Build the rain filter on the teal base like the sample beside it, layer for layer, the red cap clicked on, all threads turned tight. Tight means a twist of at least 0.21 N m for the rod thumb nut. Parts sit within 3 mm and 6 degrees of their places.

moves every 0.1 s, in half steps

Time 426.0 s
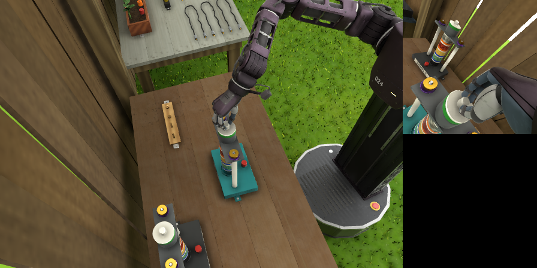C556 R494684381497600491414493450012t512525604i520550606m505549605r491536547l482535543e543634458

R502498498500502500500t500496500i500504500m500504500
R504484498t500491500i501512499m500512500r500500501l500500501
R506468500500498500500t501479500i499521499m500521500r500499504l500498502
R518460508i499522499m500521500r500499503l501498505
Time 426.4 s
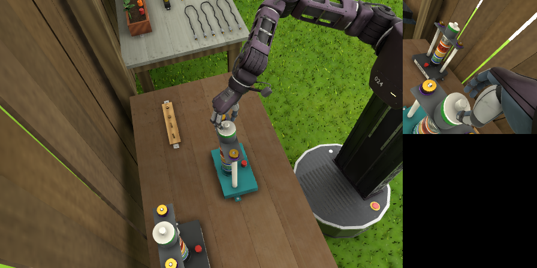C556 R494681381497600491413493450033t512516604i521561605m505561605r491536548l481535544e543633459

R534460516i499514500m500515500r500499505l500499503e514472526
R560470529
R580482541t500499500r500501503l500500501
R592484549r500500502l501500501
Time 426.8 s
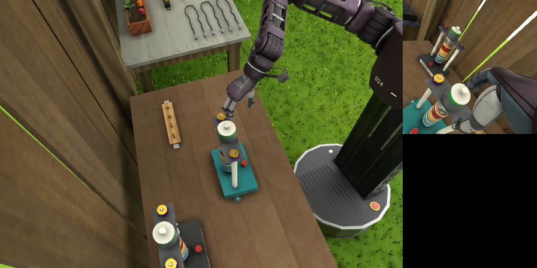C556 R507675389497600491414493450060t512503604i520575605m505575605r491535553l481534547e547628468

R596480549l501500501e531486564
R596476547l500500501e535484562
R590478545r500499501l500500501e532490554
R570484535l500500501e526494542
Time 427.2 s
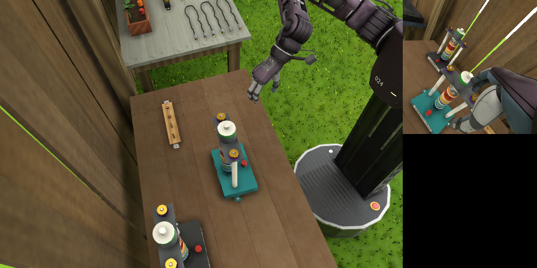C556 R524671398496600491414492450060t512503604i520575605m505576605r491534554l482534548e554626481

R548490524
R524496510
R508498500l501500501
hold
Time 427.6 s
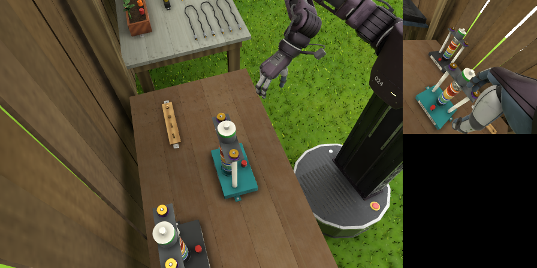C556 R531670401497600491414493450060t512503604i520575605m505576605r491534555l482534549e556625484

hold
Rl500499501
hold
hold
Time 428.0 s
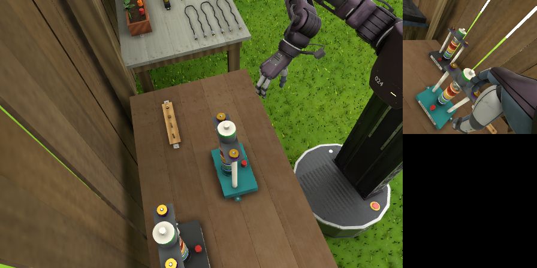C556 R531670401497600491414493450060t512503604i520575605m505576605r491534555l482533550e556625484

hold
hold
hold
hold
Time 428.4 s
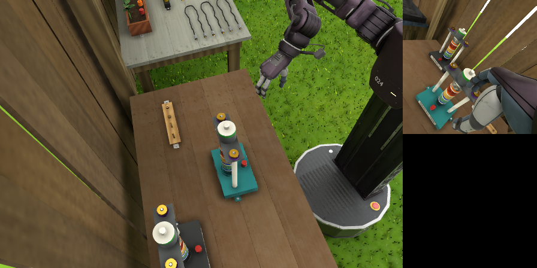C556 R531670401497600491414493450060t512503604i520575605m505576605r491534555l482533550e556625484

done
